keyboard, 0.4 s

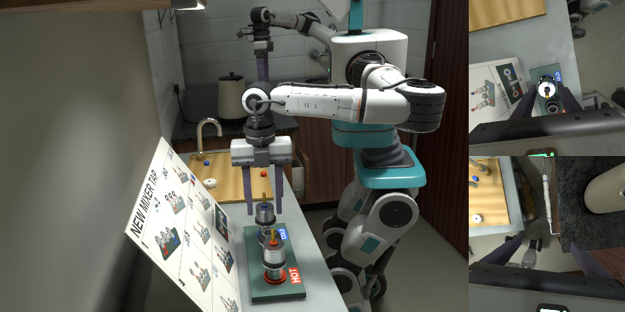R 97 297 1526, 0 100 0, 20 0 98, 128. L 33 435 746, 0 100 0, 100 0 -4, 55. Base. Camera 1367, -3 37 93, 100 9 0

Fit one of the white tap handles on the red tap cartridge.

L> a20 r30 w41 e2 z5
